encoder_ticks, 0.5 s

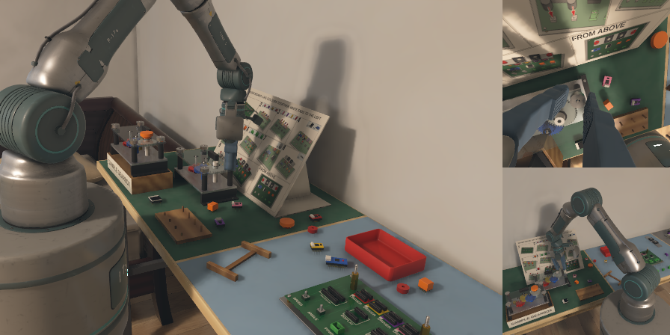R joints -49 41 97 -6 49 -120, 403 404 901, -3 -14 -99, -12 -98 14, 30. Torso joints 199. Base. Camera 326 -850 1363, 10 93 -35, 99 -9 5
1488,2518,3152,1985,2601,684,30,199,0,0,2048

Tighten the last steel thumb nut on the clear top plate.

1482,2515,3159,1956,2586,550,30,199,0,0,2048
